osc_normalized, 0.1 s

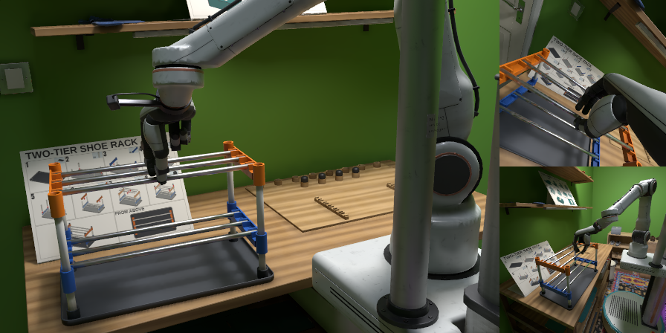R 447 401 282, 18 -1 -98, 98 -7 18, 18, tips 21 47 177, 34 86 178, 9 86 178, -14 57 89, -31 56 80. Base. Camera -599 631 602, 88 -37 -29, -40 -92 -4

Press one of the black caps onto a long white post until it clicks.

[0.047, -0.065, 0.097, -0.001, 0.007, -0.007, 0.58, 0.000, -0.032, 0.000, 0.000, 0.030, 0.000, 0.000, 0.031, 0.000, 0.000, -0.003, 0.007, 0.004, -0.001, 0.009, 0.000, 0.000, 0.000]
